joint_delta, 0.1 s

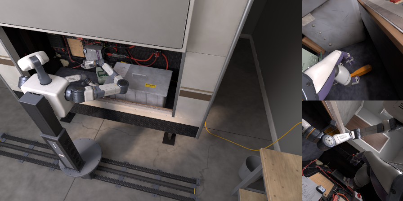R joints 71 47 -71 106 -48 39 34, 546 -7 425, 65 74 -19, -76 62 -18, 53, tips 15 13 124, 24 81 125, 6 81 125, -10 40 66, -22 39 60. L joints 45 15 -65 70 75 -56 -31, 511 -44 58, -20 -6 -98, -30 96 1, 45, tips 15 -18 124, 23 -78 125, 7 -78 125, -10 -40 66, -22 -39 60. Torso joints 726. Base. Camera -727 -955 1536, 65 16 -74, 26 -97 2

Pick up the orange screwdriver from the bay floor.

R500500500500500500500501t500500500i500500500m500500500r500500500l500500500 L486483491450509530459501t500501500i500500500m500500500r500500501l500500500 B500500500
